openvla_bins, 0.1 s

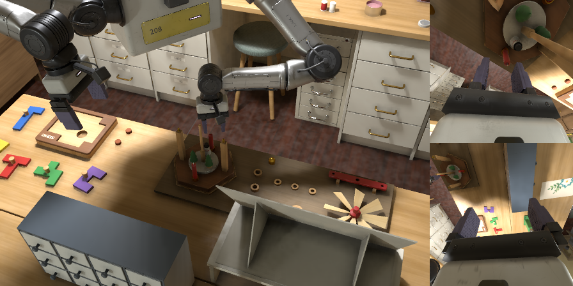R -270 -73 962, 24 75 62, -34 66 -66, 94. L -3 -52 1454, 7 78 62, -100 9 -1, 44. Base. Camera 1149, -5 -70 -72

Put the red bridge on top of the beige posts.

128 128 128 128 128 128 255 144 131 123 127 120 120 120 128 128 128
